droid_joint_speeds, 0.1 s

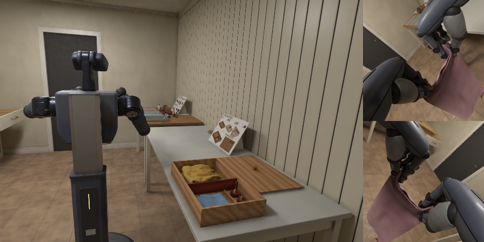R joints 47 19 -23 125 46 -102 15, 493 -70 303, 16 13 -98, 75 62 21, 0, tips 13 40 122, 21 48 125, 4 50 126, -12 47 122, -28 49 109. L joints 75 30 -62 128 45 -93 61, 479 22 303, 19 -8 -98, -90 37 -21, 0, tips 13 -43 125, 21 -54 127, 3 -52 128, -13 -47 121, -28 -49 109. Torso joints 714. Base. Camera -1209 -144 605, 94 -29 -21, -28 -96 4

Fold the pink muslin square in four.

[0.00, 0.00, 0.00, 0.00, 0.00, 0.00, 0.00, 1.00, 0.000, 0.000, 0.000, 0.000, 0.000, 0.000, 0.000, 0.000, 0.000, 0.000, 0.000, 0.000, 0.000, 0.000, 0.000, 0.00, 0.00, 0.00, 0.00, 0.00, 0.00, 0.00, 1.00, 0.000, 0.000, 0.000, 0.000, 0.000, 0.000, 0.000, 0.000, 0.000, 0.000, 0.000, 0.000, 0.000, 0.000, 0.000, 0.000, -0.233, 0.000, 0.00]
